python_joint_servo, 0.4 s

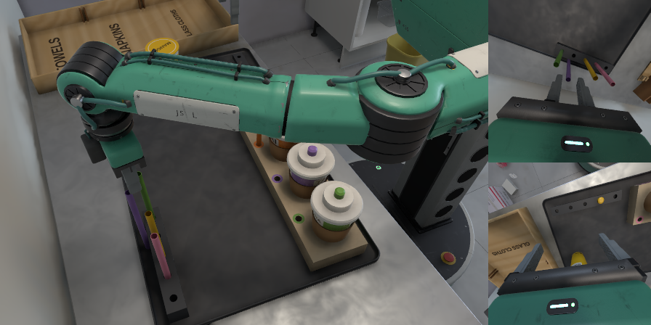R joints 84 79 -83 124 -91 91 -132, 448 -395 955, 0 0 -100, 6 100 0, 109. L joints 91 8 -89 41 90 -92 42, 795 104 978, 0 0 -100, -17 99 0, 28. Torso joints 608. Camera 764 569 1516, -23 -61 -76, -94 35 -1
right.servo_j([1.458, 1.380, -1.453, 2.161, -1.591, 1.585, -2.306])
right.gripper.move(0.109)
left.servo_j([1.595, 0.147, -1.553, 0.719, 1.570, -1.600, 0.739])
left.gripper.move(0.028)
torso.move(0.608)

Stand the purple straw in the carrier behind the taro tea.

left.servo_j([1.578, 0.121, -1.554, 0.652, 1.556, -1.583, 0.672])
